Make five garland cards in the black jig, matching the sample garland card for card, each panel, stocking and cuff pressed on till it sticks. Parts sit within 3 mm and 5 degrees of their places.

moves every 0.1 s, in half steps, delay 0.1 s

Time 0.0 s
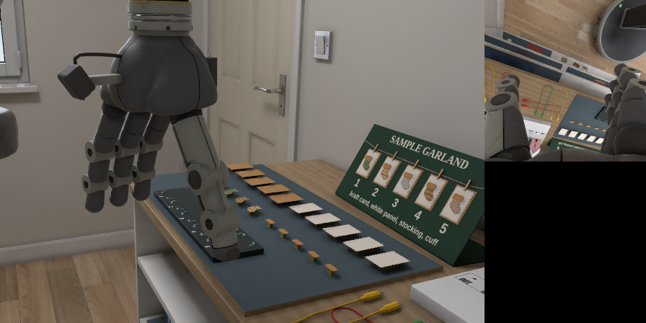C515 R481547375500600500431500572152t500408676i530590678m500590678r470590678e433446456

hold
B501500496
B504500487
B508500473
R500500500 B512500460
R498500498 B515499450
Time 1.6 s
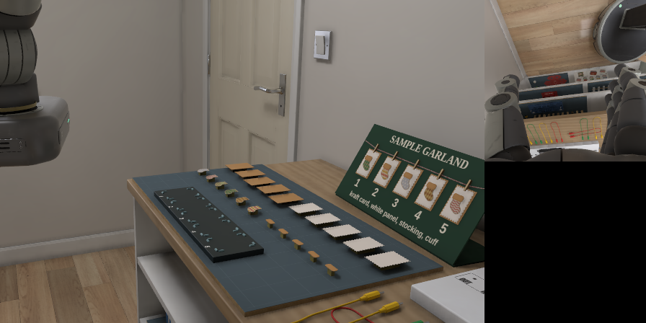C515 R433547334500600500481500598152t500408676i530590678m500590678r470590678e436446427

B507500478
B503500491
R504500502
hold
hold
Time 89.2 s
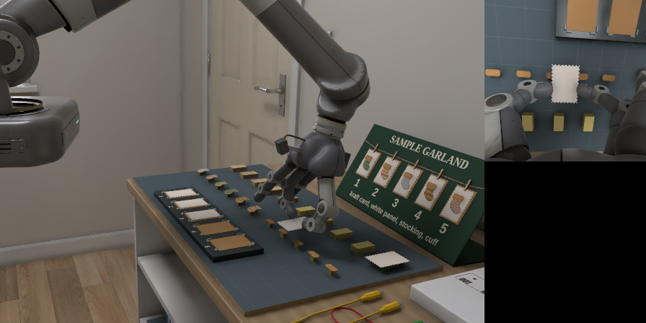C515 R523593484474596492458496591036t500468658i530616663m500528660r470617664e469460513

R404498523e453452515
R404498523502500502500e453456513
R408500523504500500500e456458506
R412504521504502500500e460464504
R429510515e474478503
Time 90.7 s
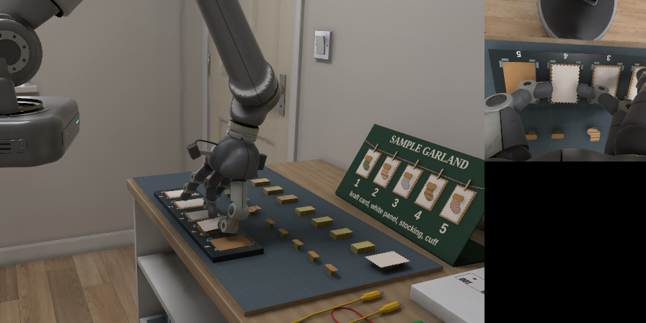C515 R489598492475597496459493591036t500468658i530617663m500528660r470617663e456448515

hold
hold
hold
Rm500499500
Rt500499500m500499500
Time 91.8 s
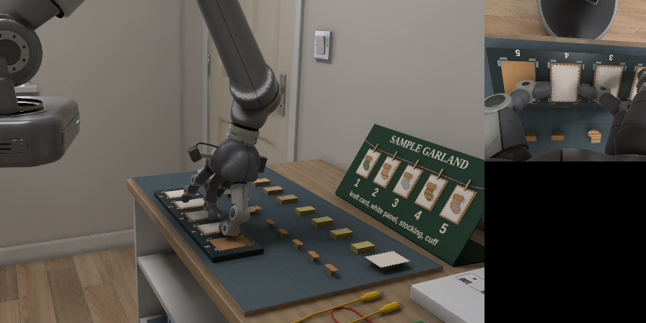C515 R490599492475597496459493591041t500466658i530621660m500531660r470620661e457448515

Rr500503497
Ri500503498r500502498
Rt500501500
hold
Rr500501500
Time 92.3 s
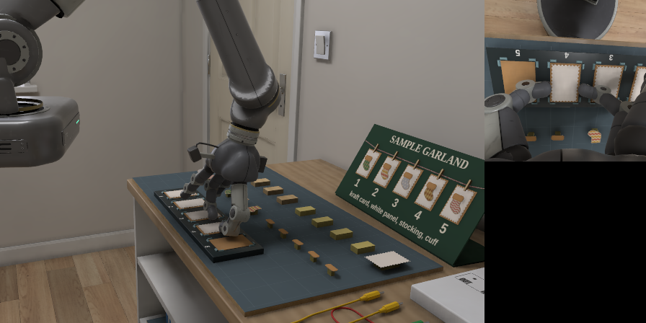C515 R490599492475597496459493591041t500467658i530625657m500531660r470624657e457448515

R500496500
R500490500
R495488507502500496500
R488490517507500489500
R483496528511500485500
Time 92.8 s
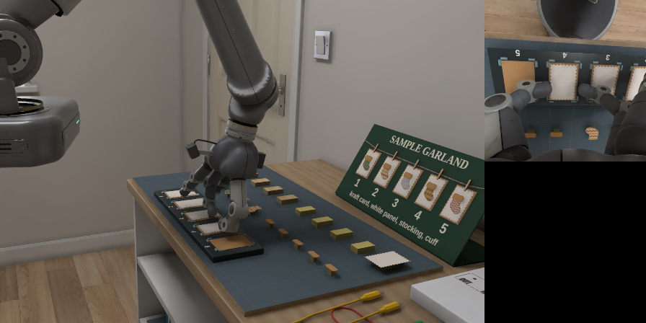C515 R489597494479598499459493591041t500467658i530625657m500531660r470625657e454445514

R481502532510500483500
R484506526509500487500e483482488
R493508511503500494500e498496496
R500510502e508504497
R500514498e512508499
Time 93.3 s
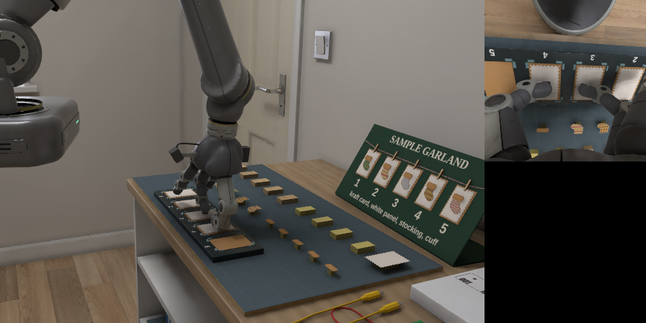C515 R486598500488599504458492590041t500467658i530625657m500531660r470625657e451442511

R500510500e508506499
R498508502e506506499
Rt500498502e506504497
hold
hold
R498490502t500497503
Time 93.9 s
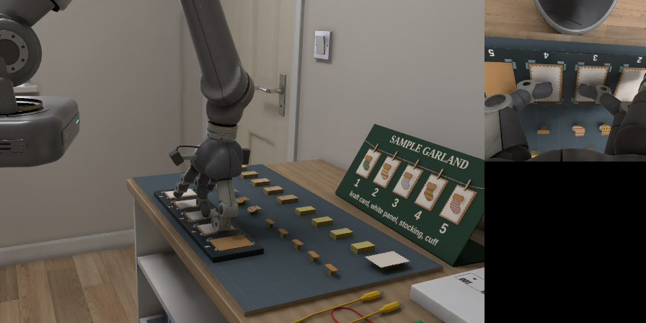C515 R486599499489599503458493590040t500468656i530625657m500531660r470625657e452442511

R504476500
R527470485500502502500t500499501
R555472471498502504500
R579484462497500506500t500501499e533528507
R590496457495500507500
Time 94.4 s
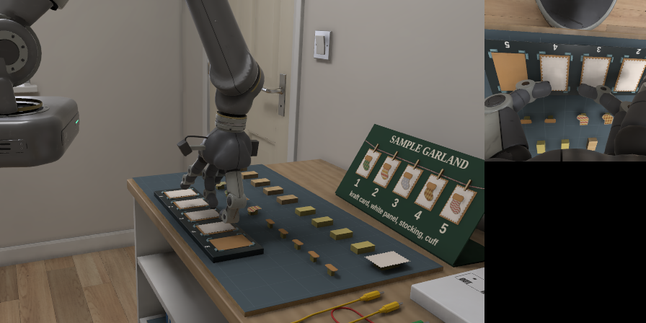C515 R494593495487599503459492591042t500466659i530625657m500531660r470625657e453443511

R594502457495500507500
R594502455495500507500
R592500455494500505500e554554495
R592500455494500505500e552558493
R594500455494500505500
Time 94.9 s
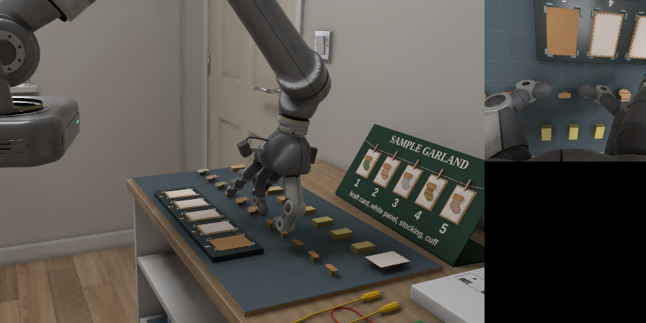C515 R518593484481598498459494591041t500466658i530625657m500531660r470625657e466454510

R594500455494500505500
R592500455494500505500
R592502455494500503500
R586502458494500503500
R581500462494500503500
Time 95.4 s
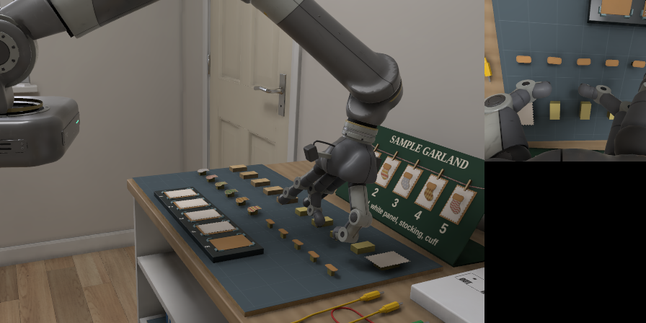C515 R544592471475597493459496591041t500466658i530625657m500531660r470625657e481474502

R571502467496500502500
R558504472496500502500
R550504475
R546506477498500500500
R531518485
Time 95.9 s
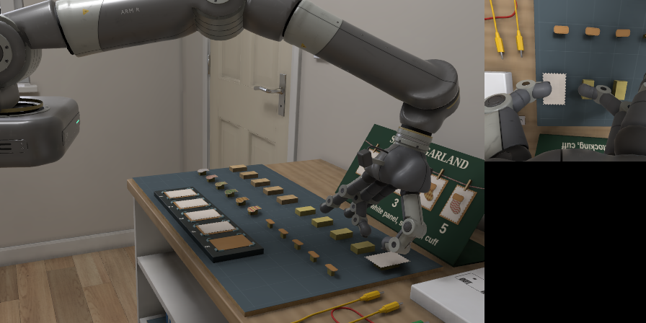C515 R562593463472595489460498591041t500466658i530625657m500531660r470625657e490495489

R515528492
R506518497
hold
R502500500
hold
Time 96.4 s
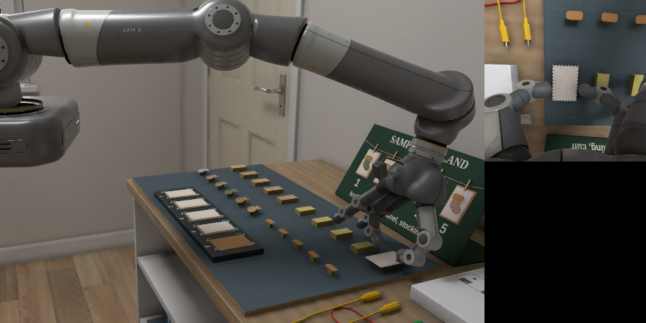C515 R566597460471595489460498591041t500466658i530625657m500531660r470625657e492506484

hold
R500506500
R500510500
R500512500
hold
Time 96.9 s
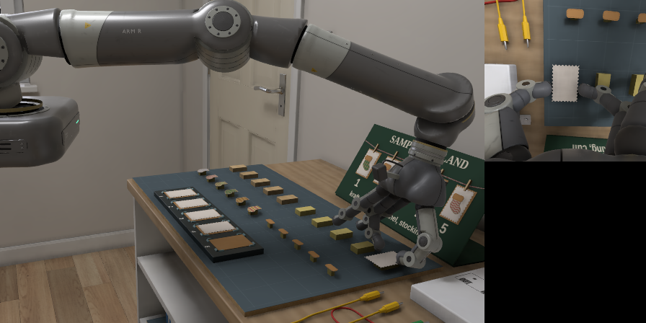C515 R567598460472595489460498591041t500466658i530625657m500531660r470625657e492507484

R500502500
hold
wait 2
Rt500506500m500495500
hold
Rm500495500
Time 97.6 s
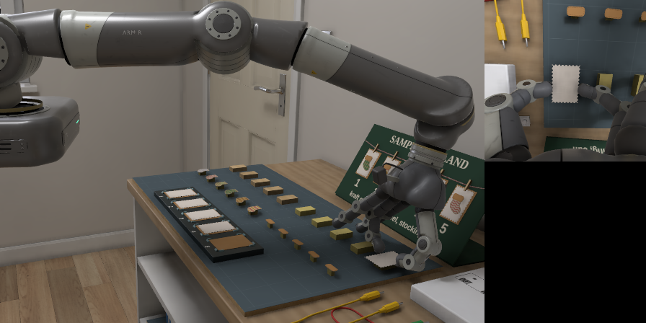C515 R567599460472595489460499591036t500469658i530625657m500529661r470625657e492508483

Rt500500499i500499501m500498498
Rt500501499i500496503m500496498r500497503
Ri500495505r500495505
Rt500502499i500494505r500494505
Ri500493506r500495504
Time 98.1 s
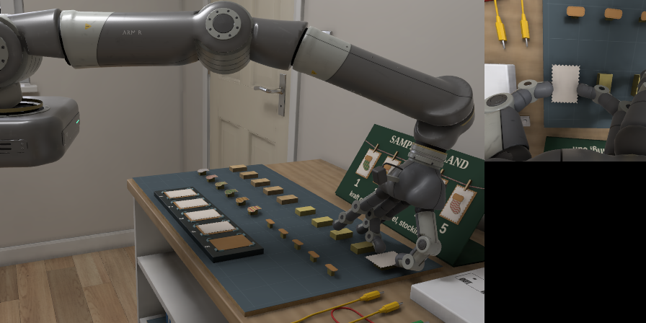C515 R567599460472595489460499591036t500469658i530621660m500528660r470621660e492508483

hold
hold
R500484500i500501499
R498470500m500497499
R480472504i500503497
